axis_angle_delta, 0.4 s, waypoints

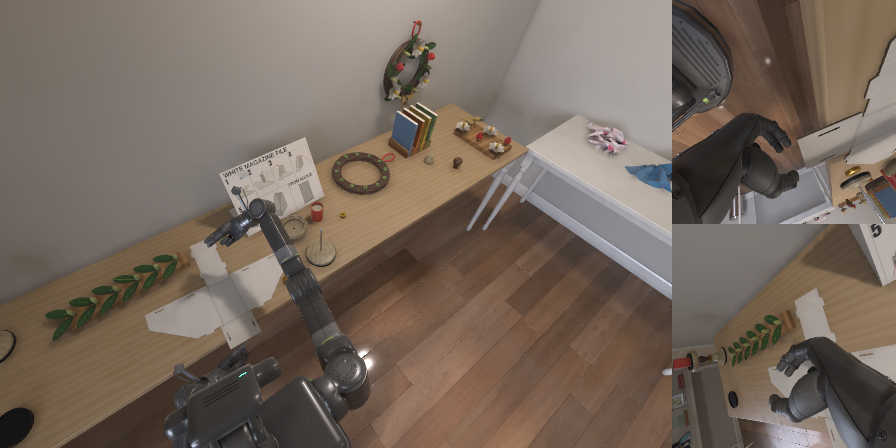R 673 -125 1037, -16 98 -14, 65 0 -76, 34, tips 15 22 124, 24 71 125, 6 72 125, -10 40 66, -22 39 59. L 366 -55 802, 30 -95 -1, 0 -1 100, 34, tips 15 -22 124, 24 -71 125, 6 -71 125, -10 -40 66, -21 -39 60. Base. Camera -79 -68 1961, 48 -40 -78, -59 -80 4

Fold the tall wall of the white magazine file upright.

right position: 0.0 -0.1 -0.2; rotation: -0.65 -0.19 -0.74 0.2; gripper: 3.2; thumb: 0.0 0.4 -0.1; index: 0.0 -0.1 0.0; middle: 0.0 -0.2 -0.1; ring: 0.0 0.0 0.0; little: 0.0 0.0 0.0
left position: 0.6 0.8 0.0; rotation: -0.25 0.07 -0.97 1.8; gripper: 2.5; thumb: 0.0 -0.5 0.0; index: 0.0 0.4 0.0; middle: 0.0 0.5 0.0; ring: 0.0 0.0 0.1; little: 0.0 0.0 0.0
base: 0.0 0.0 0.0
